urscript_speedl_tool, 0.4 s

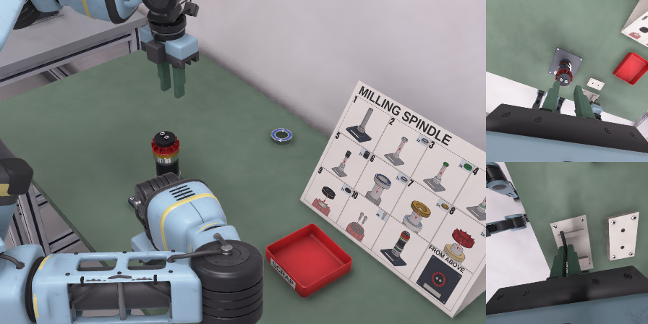R -141 966 815, -1 100 0, 78 1 63, 5. L -135 701 1070, 0 100 0, 76 0 -65, 28. Base. Camera 1006, 0 64 77, 100 -1 0

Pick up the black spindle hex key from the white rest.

speedl(in_tool([0.038, 0.040, -0.080, 0.41, 0.34, 0.34]), a=5) # right
rq_move(255) # right
speedl(in_tool([0.000, 0.000, 0.000, 0.00, 0.00, 0.00]), a=5) # left
rq_move(190) # left
set_base([0.000, 0.000, 0.000])
